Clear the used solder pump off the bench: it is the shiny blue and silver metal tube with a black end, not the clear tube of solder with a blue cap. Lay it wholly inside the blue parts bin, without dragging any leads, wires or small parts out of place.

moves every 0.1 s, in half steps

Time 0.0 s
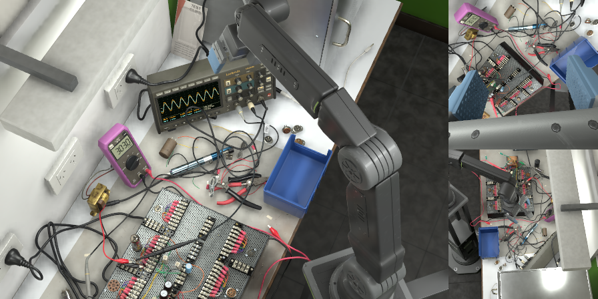C562 R507785452472595513587520545094

R500500500500500500462
R496504499496506501500
R489512500493518505500
R478526499484536510500
R468542501474556516500
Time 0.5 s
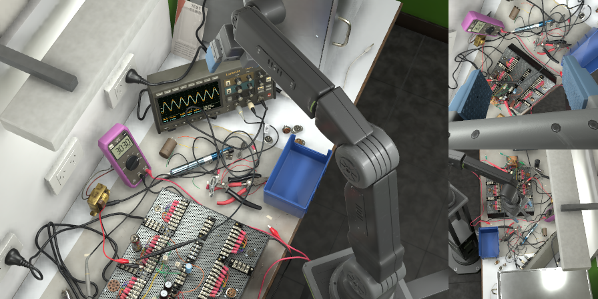C562 R504788452469594511593527526081

R461552499466572518500
R459554498464578517500
R460554495461580516500
R460554495459580515500
R462554495458580513500
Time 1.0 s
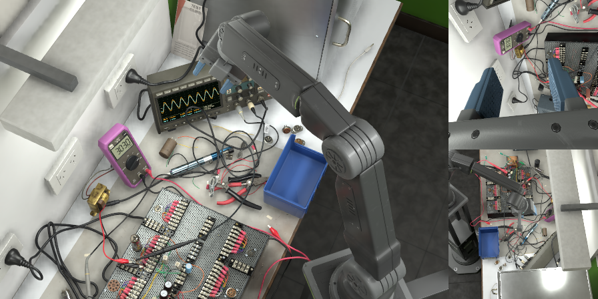C562 R494803451460592504579536450056

R464554494458578513500
R468552492457578511500
R468552492455578510500
R469552492454578508500
R471552491453578506500
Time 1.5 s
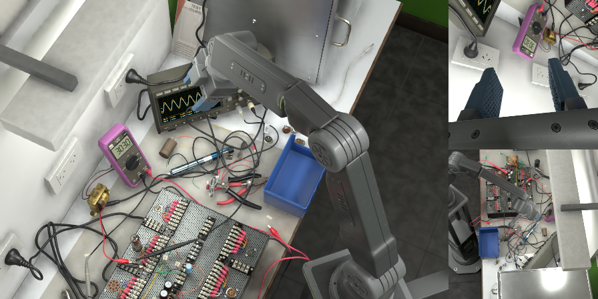C562 R485817449453588498522510403056

R473552490453578506500
R476550492453578506500
R478552491453578504500
R478550491452576502500
R480550490451576500500
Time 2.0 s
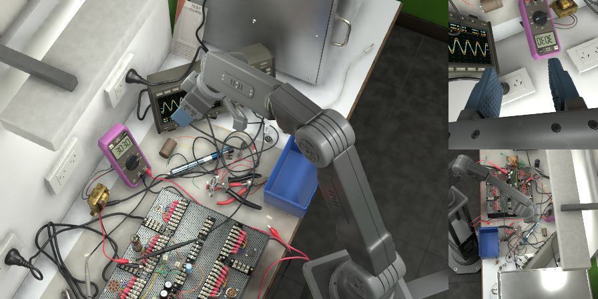C562 R479830447447585496455469416056

R481550490451576500500
R483552489449576501500
R485552488449576501500
R487550488451576500500
R489550487451576499500
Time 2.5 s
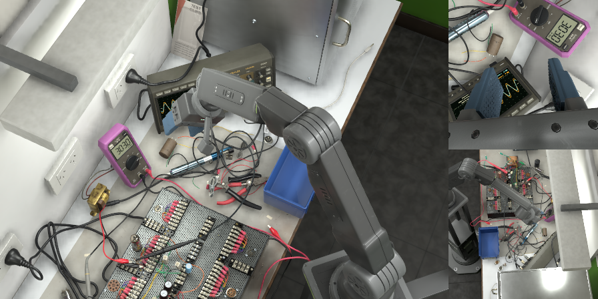C562 R475842444444583496420445475056

R492550488451576499500
R493550487451576499500
R495550487452576496500
R495550487452576496500
R498546488454572497500
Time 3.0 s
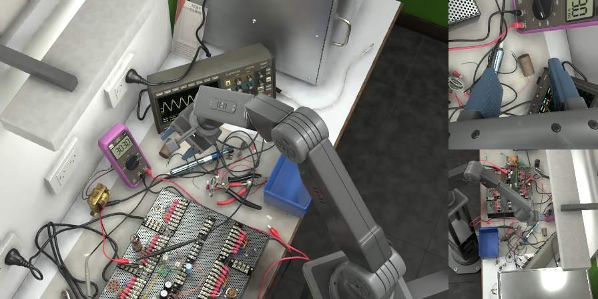C562 R473857441444583498433456560056

R500542489459566498500
R501532491470550498500
R500522494480534499500
R499512498489518500500
hold
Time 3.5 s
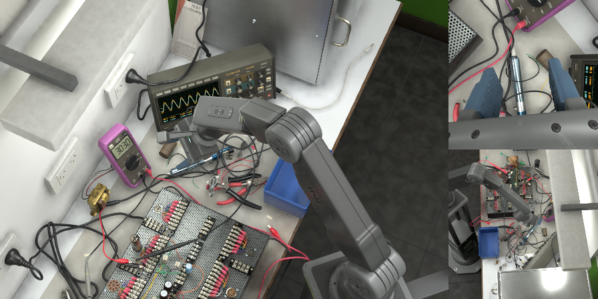C562 R473863439445583500458472586056

R500500500
hold
hold
R492514496500502500472
R485532493
R477554489500504500500
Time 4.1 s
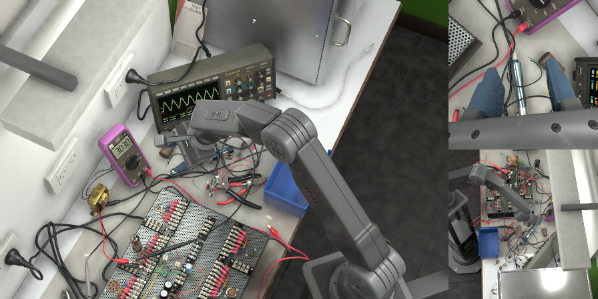C562 R472866438445583500459472587051

R474564488
R483566493500502500500
R491560499
R497550503
R499538503
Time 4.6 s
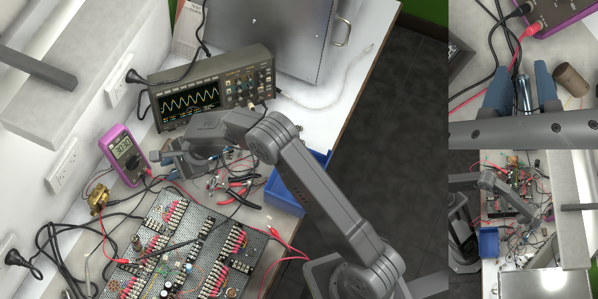C562 R468883437445583501460473587028

R501524502
R500514500
hold
hold
R502506499500500500472
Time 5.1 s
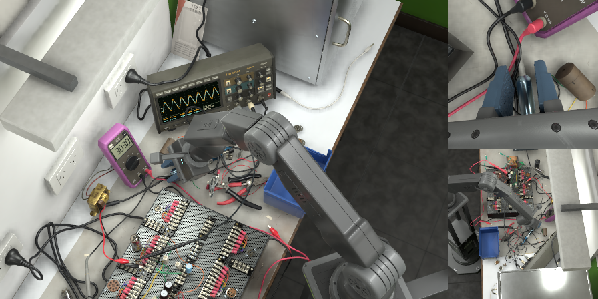C562 R468885437444583501460472587028

hold
hold
hold
hold
hold
R499502503
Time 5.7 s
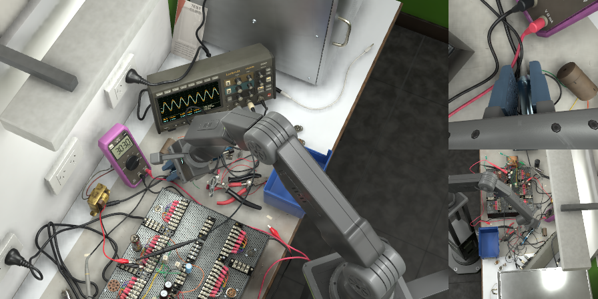C562 R468885437444583501460473588018

R499496503503500508500
R499488503505500515500
R499478503510500522500
R499474503511500526500
R494474500511500526500
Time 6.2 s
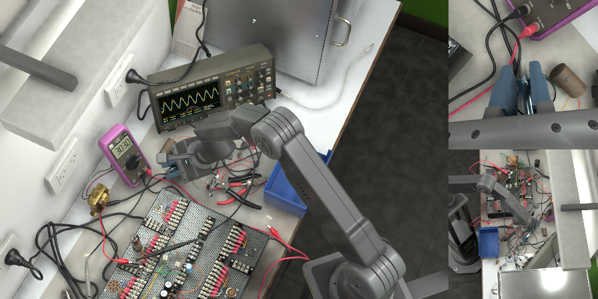C562 R468882437435576505464464586018

R485472493509500526500
R479468488502498525500
R476468487497498522500
R473474489494502519500
R467480491495504515500
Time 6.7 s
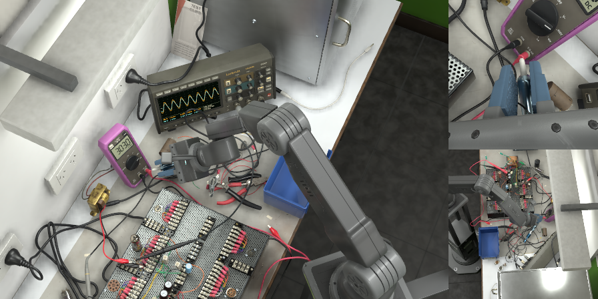C562 R463874435420559507474455585018

R466480487494502513500
R468478482494498513500
R472474480492494518500
R474470480490494520500
R473474478491494516500
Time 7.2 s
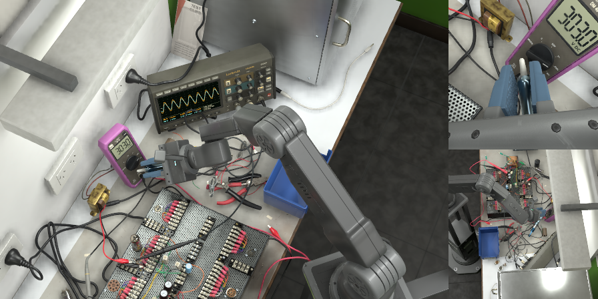C562 R454868431412547502479457588018

R470480477491492512500
R468490471493488505500
R471492466496486495500
R480474467499488492500
R489450474497492492500
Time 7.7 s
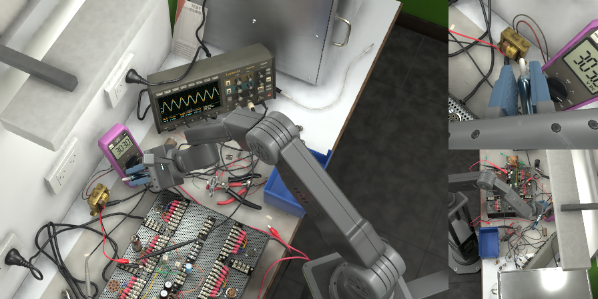C562 R447863423411545491471461588018

R504434482495496493500
R512428487495496493500
R516440490496496495500
R513458493
R507478495
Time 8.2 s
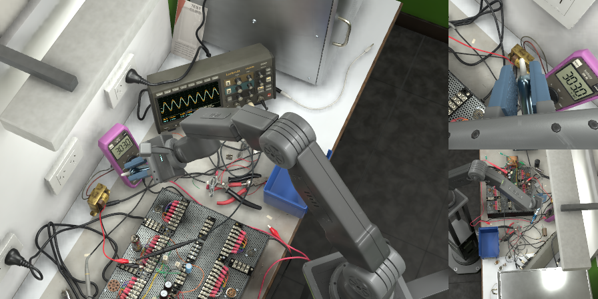C562 R449848420414549486467466588018

R502492499498500501500
hold
hold
hold
R515488501
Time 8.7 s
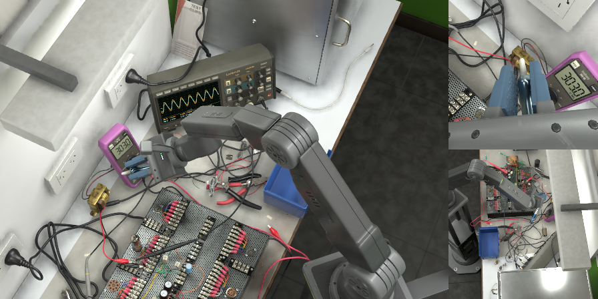C562 R450847419414548486467467588018

R532476501
R561464504499498498500
R586462503499494498500
R604472505499494498500
R612484504499494498500
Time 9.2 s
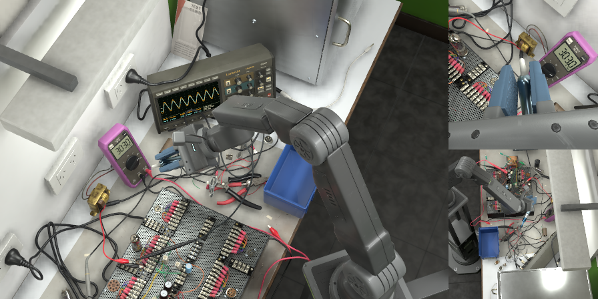C562 R470839420415549483464467587018

R615492506497496499500
R615496506497494499500
R615500506
R614502504499494498500
R614506504499494496500
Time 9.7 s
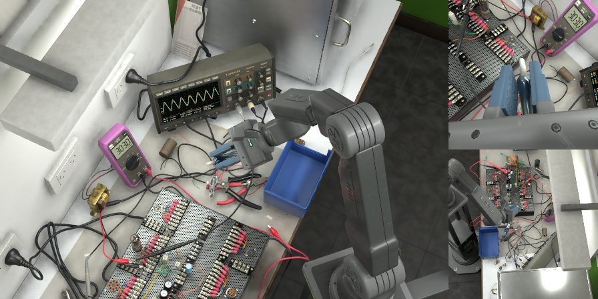C562 R500838422416550479460469586018

R612512504499494496500
R608520506499494498500
R602526506
R593530505497496499500
R580534503
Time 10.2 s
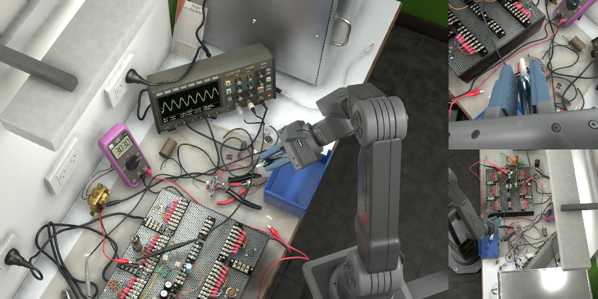C562 R526844423417551475456471585018

R554530502499496498500
R530524502
R513512502
hold
hold
hold
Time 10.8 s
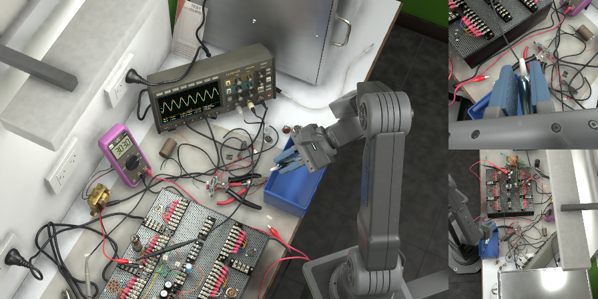C562 R532847423418551474455471585018

R497518499500502500500
R497538497
R496558495500502500500
R499568496
R500566500
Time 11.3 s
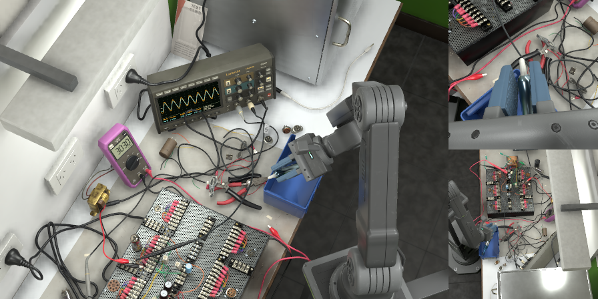C562 R531858422418551475456471585018

R501556502503502497500
R501542502506500492500
R502532499507500489500
R499522498505500490500
R497514497504500492500
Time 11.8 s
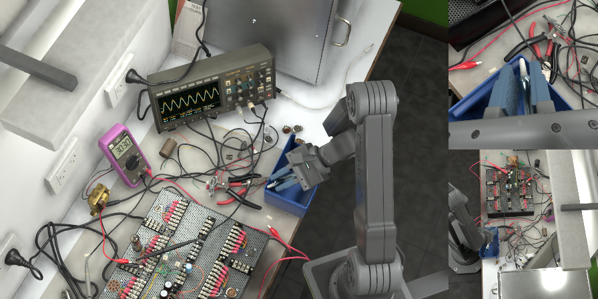C562 R531869422421557477455471584018

R497506499503500497500
hold
hold
R500498500500500500510
R500500500500500500506
R500500500
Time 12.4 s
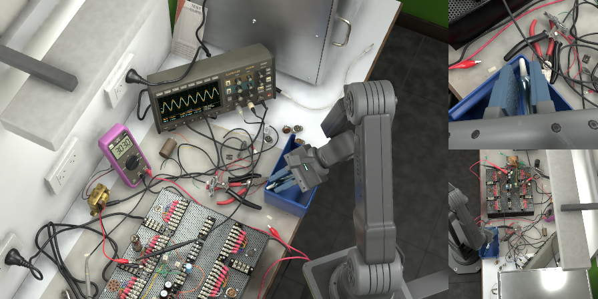C562 R531870422422558478454470584018

hold
R500498500
R500488500
R501474497500500500540
R502456495500500500540
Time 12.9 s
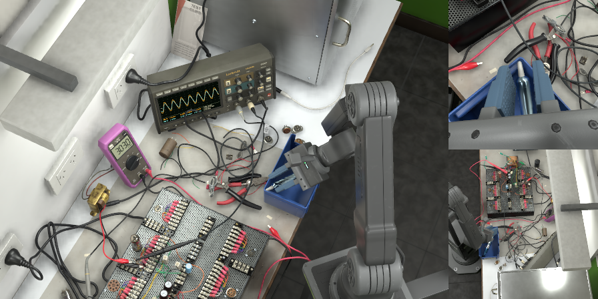C562 R531867422422558478454470584024

R506440492500500500540
R508430482500500500540
R514428474500500500537
R518428466
R519430465
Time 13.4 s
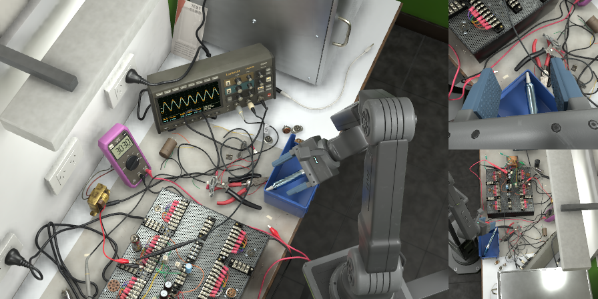C562 R534848416422558478455470584065

R515444471
R510462480
R505480490
R501494497
hold
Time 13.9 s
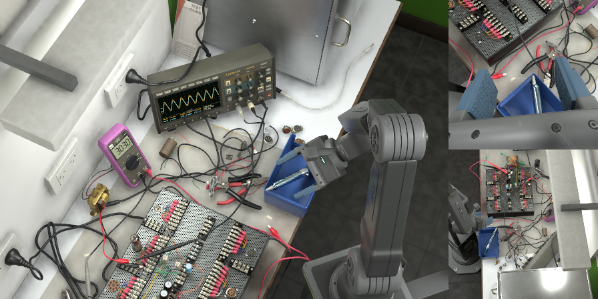C562 R536841412422558478454470584070

hold
hold
hold
hold
hold
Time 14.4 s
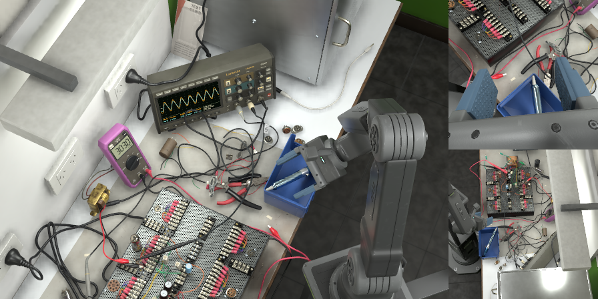C562 R536841412422558478454470584070

hold
hold
hold
hold
hold
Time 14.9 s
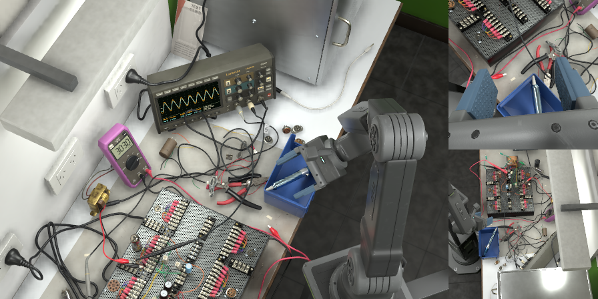C562 R536841412422558478454470584070

done
